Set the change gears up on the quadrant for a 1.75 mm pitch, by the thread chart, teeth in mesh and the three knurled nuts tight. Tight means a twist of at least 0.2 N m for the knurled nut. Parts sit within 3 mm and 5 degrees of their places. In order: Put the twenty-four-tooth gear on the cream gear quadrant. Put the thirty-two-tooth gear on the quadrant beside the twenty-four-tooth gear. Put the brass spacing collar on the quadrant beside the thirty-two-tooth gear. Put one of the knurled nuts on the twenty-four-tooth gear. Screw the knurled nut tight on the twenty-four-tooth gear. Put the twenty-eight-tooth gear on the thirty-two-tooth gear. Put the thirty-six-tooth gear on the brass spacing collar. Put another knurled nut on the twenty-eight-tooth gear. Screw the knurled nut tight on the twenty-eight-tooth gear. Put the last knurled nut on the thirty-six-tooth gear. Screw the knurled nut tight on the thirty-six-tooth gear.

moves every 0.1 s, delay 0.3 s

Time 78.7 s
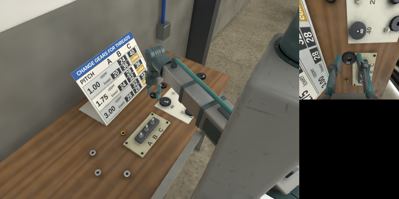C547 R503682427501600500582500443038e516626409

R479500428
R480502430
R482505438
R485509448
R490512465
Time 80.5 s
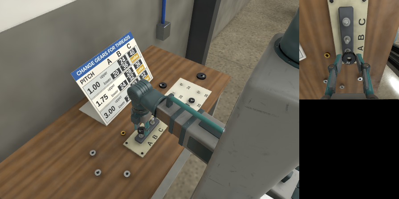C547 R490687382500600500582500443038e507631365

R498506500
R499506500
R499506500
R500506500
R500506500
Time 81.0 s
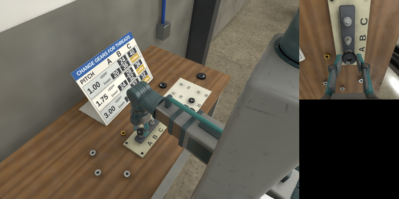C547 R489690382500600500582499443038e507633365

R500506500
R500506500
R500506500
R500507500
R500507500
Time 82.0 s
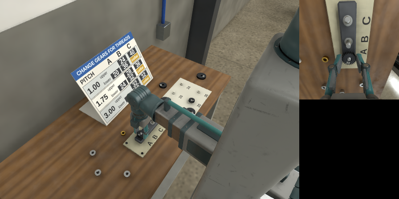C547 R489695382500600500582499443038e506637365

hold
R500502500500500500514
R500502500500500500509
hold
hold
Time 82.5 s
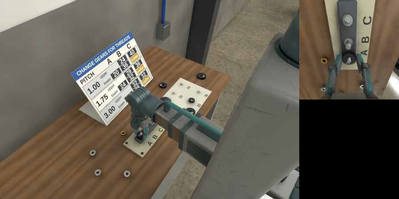C547 R489696382500600500582500443038e506638365

hold
hold
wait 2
R500492500
R500484500
R501473500
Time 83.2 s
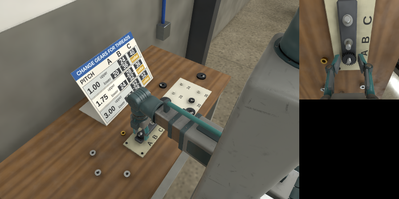C547 R489697382500600500582500443047e507638365

R504467502500501500521
R515467509500503500500
R529472518500506500500
R544480528500509500500
R555488535500511500500
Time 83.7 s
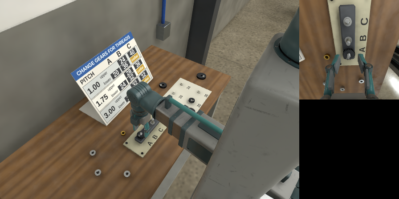C547 R489689382500600500582500443047e507633365

R561494539500513500500
R564497540500513500500
R565499541500513500500
R565500541500513499500
R565503541501514499500
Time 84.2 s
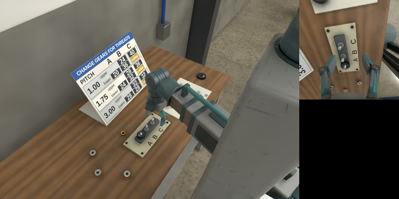C547 R505682393500600500575500434068e520627373

R565506541501514499500
R564511540501513499500
R561516538500512499500
R551524532500510499500
R539528525500508499500
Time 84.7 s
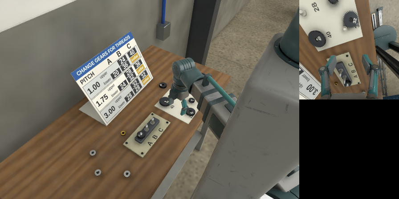C547 R532683410499600500560500420068e541627386

R524527515
R513522508
R506514503
R502507501501501500500
hold
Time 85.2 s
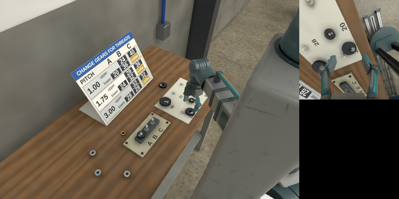C547 R549692421500600499550499414068e556634397

hold
R500500500500500500500
hold
R500501500
R500506500
R500513500
R500520500
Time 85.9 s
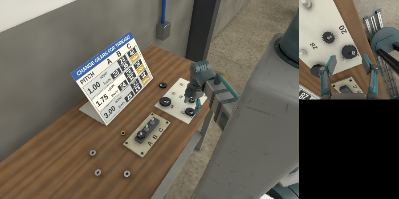C547 R550695422500600500550500413068e557636398

R500523500
R500521499
R500515500
R500509500
R500504500
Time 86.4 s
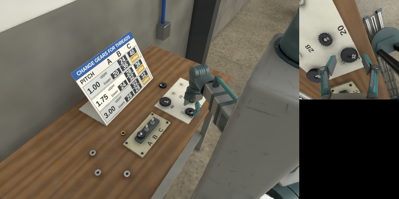C547 R550701422500600500550500413068e557641398

hold
R500500500500500500472
R500500500
hold
hold
hold
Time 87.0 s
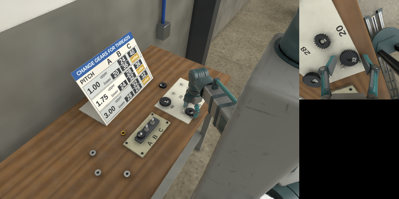C547 R550704422500600500550500413068e557644398

hold
hold
hold
hold
hold
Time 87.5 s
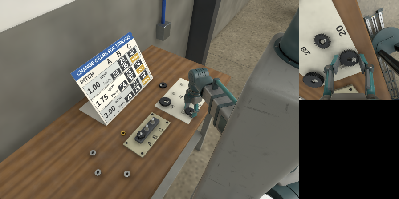C547 R550704422500600500550500413050e557644398

R500494500
R499485499
R496470497500499500500
R490458494500498500500
R477454488500495500500
R464456480500492500500
R451465473500489500500
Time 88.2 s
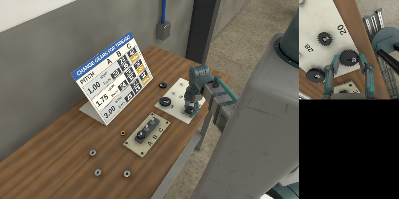C547 R550698421500600500550500413050e556641398

R444475469500487500500
R440485467500486500500
R438491466499486500500
R437496466499486501500
R437498466499486501500
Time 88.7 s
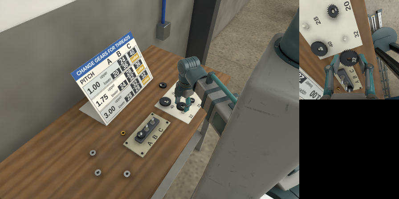C547 R534684413501600500560500420050e545628391

R438500466500486501500
R440501467500487501500
R446504471500488501500
R455507476500490501500
R469509483500493500500
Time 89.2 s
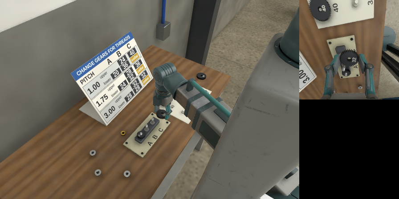C547 R510682399501600500574500433050e526626380

R481510490
R491507495499498500500
hold
hold
hold
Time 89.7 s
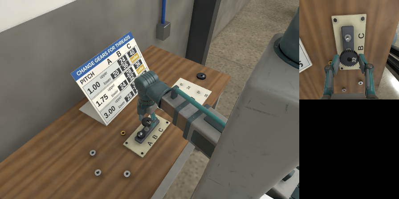C547 R495685391501600500581500442050e512628372

hold
R500501500
R500503500500501500500
R500504500500502500500
R500505500
R500505500500502500500
R500506500
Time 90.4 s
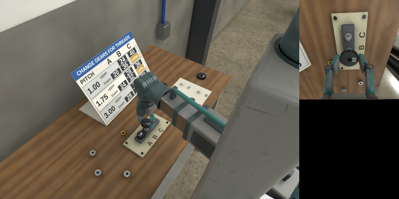C547 R495686391500600499581499442050e511630372

R500507500
R500507500
R500507500
R500507500
R500507500
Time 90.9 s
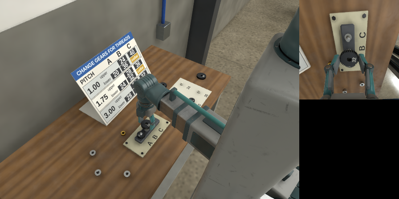C547 R495689391500600499580499440050e511631372

R500507500
R500507500
R500507500
R500507500
R500507500
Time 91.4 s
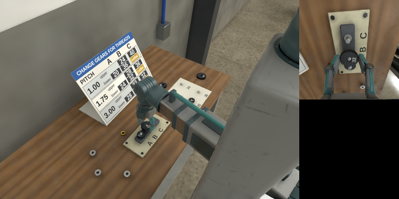C547 R495692391500600499580499440050e511634372

R500507500
R500507500
R500507500
R500507500
R500506500
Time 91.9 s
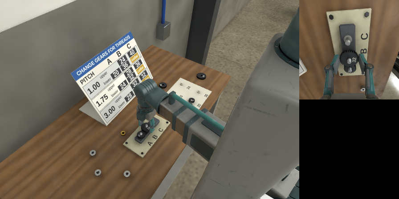C547 R495695391500600499580499440050e511636372

hold
hold
hold
R500500500
hold
hold
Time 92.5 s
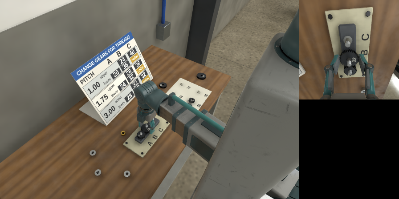C547 R495697391500600500580500440050e511638372

hold
hold
hold
hold
hold
R500500500500500500515
R500500500500500500509
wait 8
R500495500
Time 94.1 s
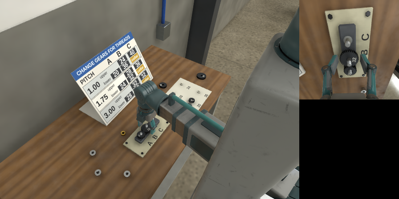C547 R495697391500600500580499440059e511638372

R500487500
R500475500500501500500
R497465499500503500480
R488464499500513500500
R475469499500526500500
R460480498500542500500
R449491498500554500500
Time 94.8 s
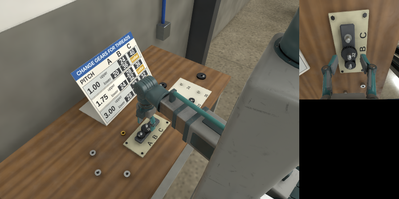C547 R494689391500600500579500439059e511633372

R443504497500560500500
R444515498500559500500
R455525498500548500500
R468531498500535501500
R482528498500520501500
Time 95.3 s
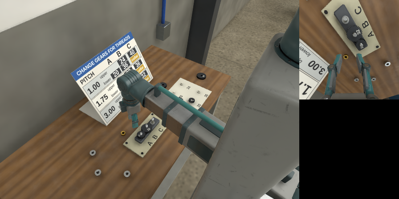C547 R478683390500600500530500405039e498627373

R491522499500510501500
R497513500
hold
hold
hold
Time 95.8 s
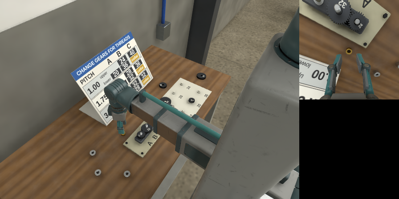C547 R467693389500600500491500400039e486635373

hold
R500506500
R500513500
R500521500
R500525500
R500522500
